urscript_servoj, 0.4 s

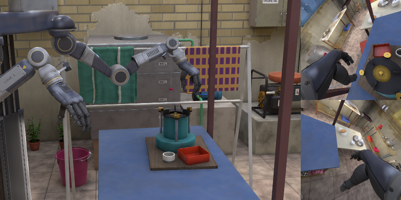R joints 54 57 -66 120 40 -98 40, 463 -204 331, 0 0 -100, 100 0 0, 96, tips 15 -12 123, 21 106 124, 4 106 125, -13 107 122, -28 104 102. L joints 48 60 -2 52 30 -88 -47, 550 565 293, 0 0 -100, -99 10 0, 38, tips 15 -21 124, 23 -73 125, 6 -73 125, -10 -40 66, -22 -39 60. Torso joints 715. Base. Camera 1268 -1162 735, -46 85 -26, 88 48 -1
servoj([0.9462, 0.9864, -1.1525, 2.0908, 0.6895, -1.7147, 0.7064]) # right
rq_move(0) # right
set_thumb([0.015, -0.012, 0.123]) # right
set_index([0.021, 0.106, 0.124]) # right
set_middle([0.004, 0.106, 0.125]) # right
set_ring([-0.013, 0.107, 0.122]) # right
set_little([-0.028, 0.104, 0.102]) # right
servoj([0.8364, 1.0535, -0.0423, 0.9071, 0.5303, -1.5277, -0.8172]) # left
rq_move(155) # left
set_thumb([0.015, -0.021, 0.124]) # left
set_index([0.023, -0.073, 0.125]) # left
set_middle([0.006, -0.073, 0.125]) # left
set_ring([-0.010, -0.040, 0.066]) # left
set_little([-0.022, -0.039, 0.060]) # left
set_torso([0.715])
set_base([0.000, 0.000, 0.0000])

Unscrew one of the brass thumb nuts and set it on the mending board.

servoj([0.8329, 0.9535, -0.0351, 0.8847, 0.5281, -1.4114, -0.8672]) # left
rq_move(154) # left
set_index([0.023, -0.074, 0.125]) # left
set_middle([0.006, -0.074, 0.125]) # left
set_little([-0.021, -0.039, 0.059]) # left
set_base([0.000, 0.000, -0.0002])
